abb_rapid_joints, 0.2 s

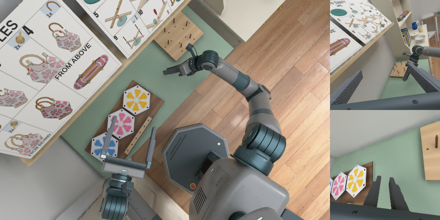R joints -7 33 15 125 -123 79 37, 516 -354 103, 58 39 -71, -21 -77 -60, 23. L joints 47 1 -16 143 -120 101 -3, 465 -63 478, 35 -89 -29, -92 -27 -27, 128. Torso joints 800. Camera 382 -136 1201, 3 -4 -100, -84 -54 -1
T_ROB_R: MoveAbsJ [-6.8,33.3,15.2,125.3,-122.6,78.8,36.8], vmax, fine, tool0;
T_ROB_R: g_MoveTo 22.7;
T_ROB_L: MoveAbsJ [46.9,0.6,-16.1,143.1,-119.6,101.0,-2.7], vmax, fine, tool0;
T_ROB_L: g_MoveTo 128.0;
Set_torso [800.3];

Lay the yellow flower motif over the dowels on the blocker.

T_ROB_R: MoveAbsJ [-9.9,27.7,16.8,126.2,-117.4,75.8,38.8], vmax, fine, tool0;
